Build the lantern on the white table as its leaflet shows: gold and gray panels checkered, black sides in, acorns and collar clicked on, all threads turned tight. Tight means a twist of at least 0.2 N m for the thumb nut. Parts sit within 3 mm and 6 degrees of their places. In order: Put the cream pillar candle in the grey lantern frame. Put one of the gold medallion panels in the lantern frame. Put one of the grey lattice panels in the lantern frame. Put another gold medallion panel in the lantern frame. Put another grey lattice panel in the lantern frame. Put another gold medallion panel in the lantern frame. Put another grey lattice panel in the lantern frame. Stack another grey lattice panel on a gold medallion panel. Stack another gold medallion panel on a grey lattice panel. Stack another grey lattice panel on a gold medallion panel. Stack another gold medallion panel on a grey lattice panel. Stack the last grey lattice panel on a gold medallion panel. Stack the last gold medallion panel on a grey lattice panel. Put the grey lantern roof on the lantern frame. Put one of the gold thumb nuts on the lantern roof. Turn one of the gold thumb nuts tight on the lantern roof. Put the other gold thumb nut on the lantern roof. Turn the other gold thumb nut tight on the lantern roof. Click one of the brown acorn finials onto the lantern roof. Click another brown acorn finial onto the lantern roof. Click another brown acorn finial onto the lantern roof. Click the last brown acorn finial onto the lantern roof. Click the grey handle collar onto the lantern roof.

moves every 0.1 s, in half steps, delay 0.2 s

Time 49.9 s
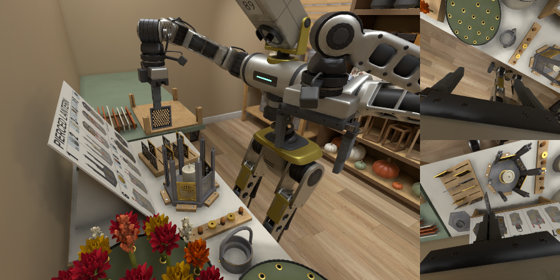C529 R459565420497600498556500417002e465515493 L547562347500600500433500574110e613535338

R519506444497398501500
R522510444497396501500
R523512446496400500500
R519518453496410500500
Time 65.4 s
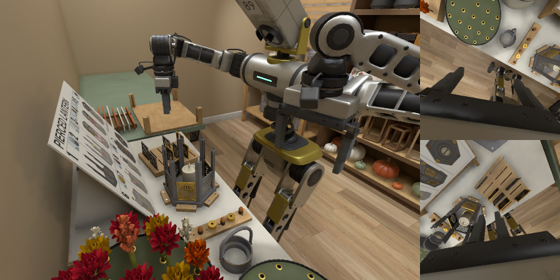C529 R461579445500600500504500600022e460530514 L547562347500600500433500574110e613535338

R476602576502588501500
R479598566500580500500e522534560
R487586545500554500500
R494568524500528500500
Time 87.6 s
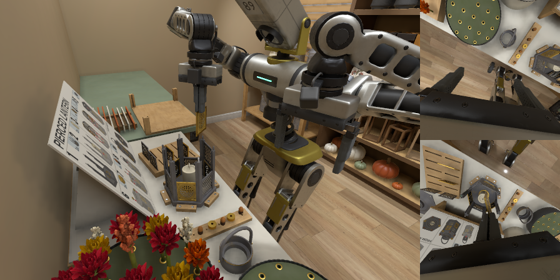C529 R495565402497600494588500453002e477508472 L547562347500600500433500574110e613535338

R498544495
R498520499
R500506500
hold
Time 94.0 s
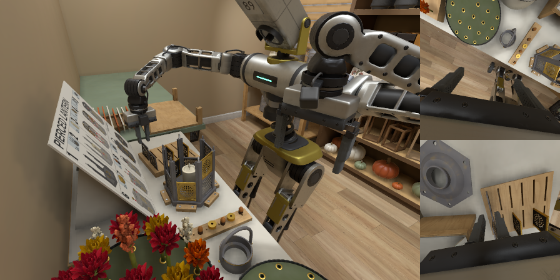C529 R434613451500600500580500560022e459541517 L547562347500600500433500574110e613535338

R500522500
R500512500
R500504500500500500478
hold
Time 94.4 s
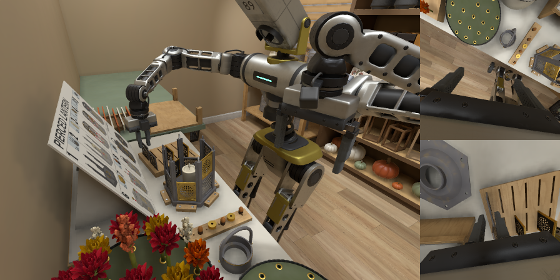C529 R433618452500600499580501560022e459543517 L547562347500600500433500574110e613535338

R501502498
hold
hold
hold
hold
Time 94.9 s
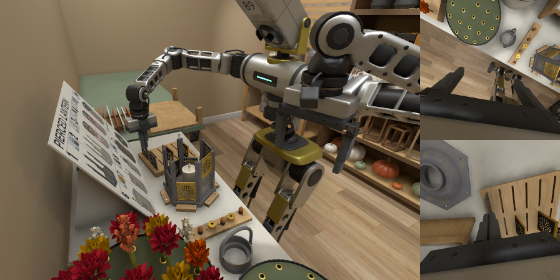C529 R433618451499600499580501559002e459543516 L547562347500600500433500574110e613535338

hold
R500474500
R500444500
R500408500
R503388499500502500500
R511380483501516498500
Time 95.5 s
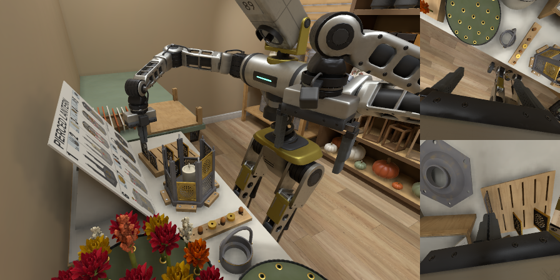C529 R434610451500600499580501560002e459541517 L547562347500600500433500574110e613535338

R526384466499536497500e506444476
R541398443498558499500
R554416427498576499500
R563432414498588499500
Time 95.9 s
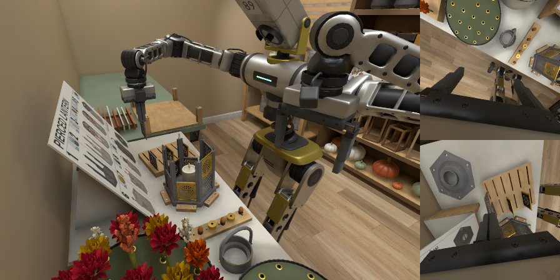C529 R437585446500600499590501544002e461531516 L547562347500600500433500574110e613535338

R566444409496594500500
R567456407496598500500e519452424
R567464407496598500500
R567474407496598503500
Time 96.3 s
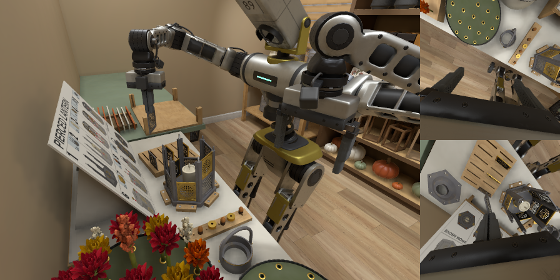C529 R453570426499600497596500471002e464518499 L547562347500600500433500574110e613535338

R566482409496598503500
R566490409498598504500
R565498410498598504500
R563506414498592504500
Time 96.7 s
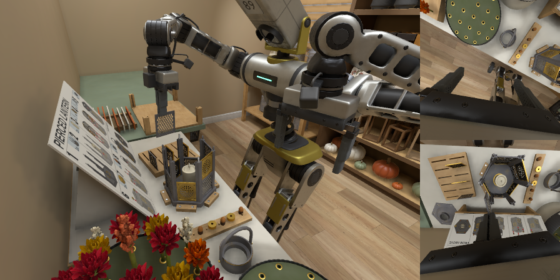C529 R466566408495600497560500420002e469512485 L547562347500600500433500574110e613535338

R558514424498582504500e558494415
R536534451499554502500
R516548479497524501500
R502538496498508499500
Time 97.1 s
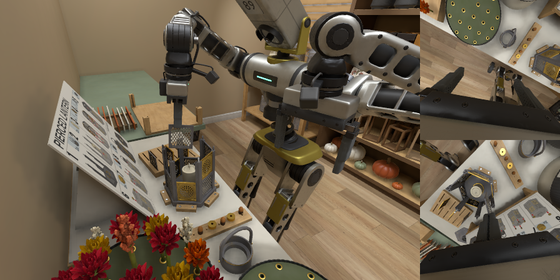C529 R479568391491600501501501400002e481509465 L547562347500600500433500574110e613535338

R500520500
hold
hold
hold
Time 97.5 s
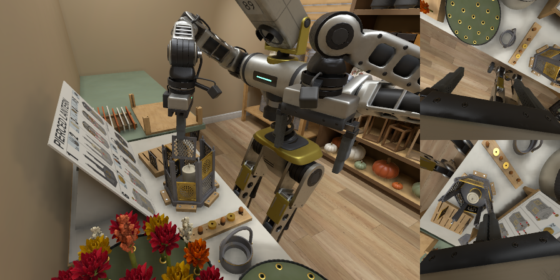C529 R480575390492600501494500400002e482511461 L547562347500600500433500574110e613535338

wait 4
R500502500
R500508500
R503510499
R504510500
R503510499
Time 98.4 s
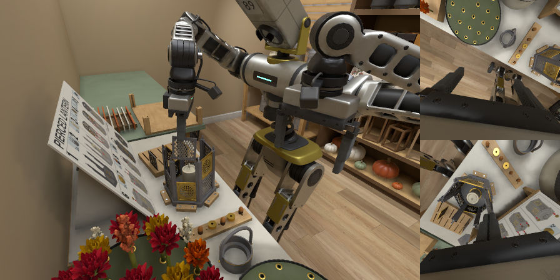C529 R480576390492600501494500400002e482512461 L547562347500600500433500574110e613535338

R500510500499500497500
R497510501498500495500
R496508500499500493500
R496508500499498493500
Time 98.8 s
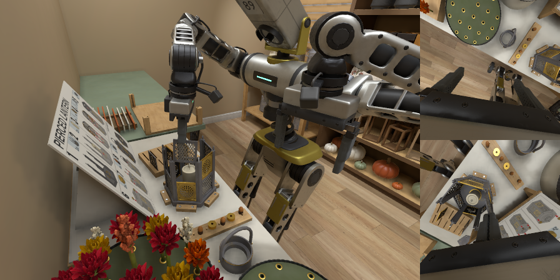C529 R480578390493600501494500400002e481513461 L547562347500600500433500574110e613535338

R496506500
hold
hold
R497528501499502497500
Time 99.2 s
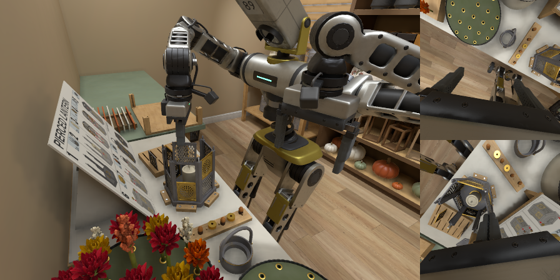C529 R480580390497600500495500400002e480515461 L547562347500600500433500574110e613535338

R496558500500502496500
R497574501500500496500
R498568499
R500546500
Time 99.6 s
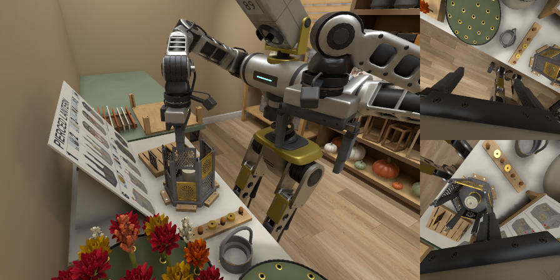C529 R479586390499600500494500400002e478518461 L547562347500600500433500574110e613535338

R499522502
R499508502
hold
hold
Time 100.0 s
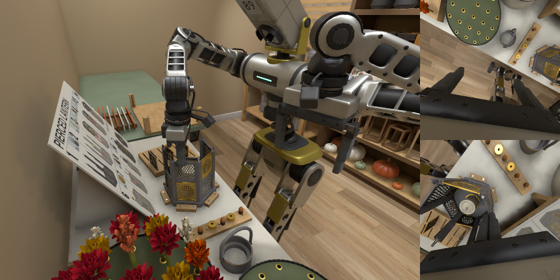C529 R479596390500600500495500400002e477522460 L547562347500600500433500574110e613535338

R500500500500500500520
R500494500
R500472500
R498444504500502500500
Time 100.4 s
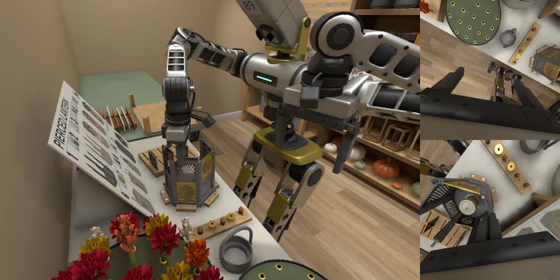C529 R479596390500600500495500400019e477522460 L547562347500600500433500574110e613535338

R491420520500508500500
R485410544500518500500
R473434579500534500500
R463470605500546500500
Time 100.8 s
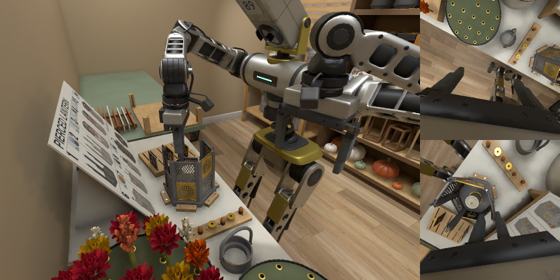C529 R478583393500600500490499400022e477517463 L547562347500600500433500574110e613535338

R456502617501550498500e476468606
R456522617501550498500
R460542615503548499500
R461556609502546501500
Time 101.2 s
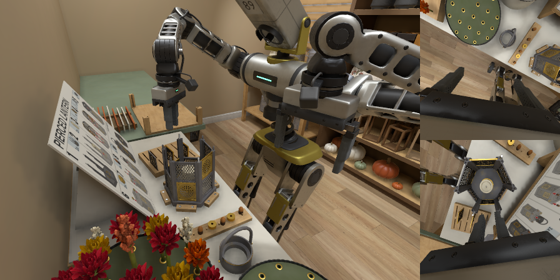C529 R469578415500600499458499409022e472508483 L547562347500600500433500574110e613535338

R463566601500544500500e480528587
R467576594501540498500e472554585
R473588579501532498500e470568568
R479592559502524501500e473572549
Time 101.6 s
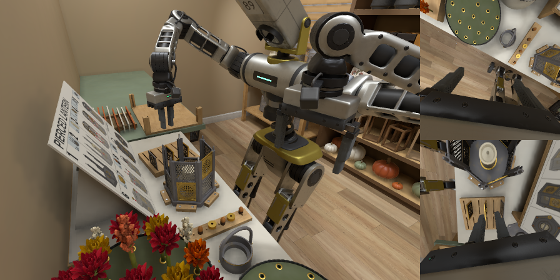C529 R461590437500600499430499428022e468509503 L547562347500600500433500574110e613535338

R488582534502516501500e480558523
R495566513e487536502
R498540504
R500518500
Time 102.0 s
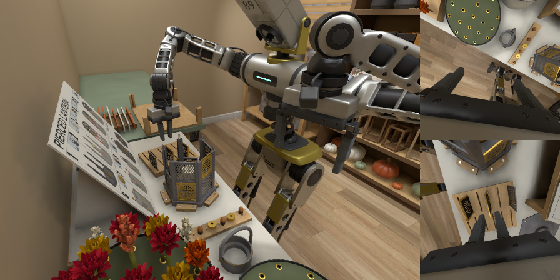C529 R457610448500600500420500440022e462525514 L547562347500600500433500574110e613535338

hold
hold
R498500499
hold
R500500500
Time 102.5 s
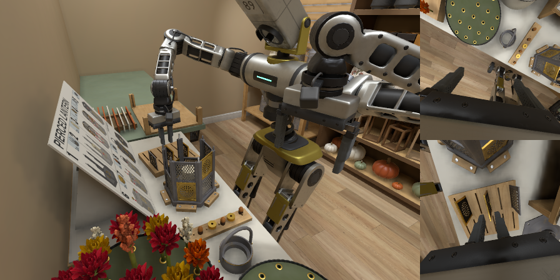C529 R457612449500600500420500440022e461526513 L547562347500600500433500574110e613535338

hold
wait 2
R503516499e495516504
R503530499e491534504
R503530499498502499500
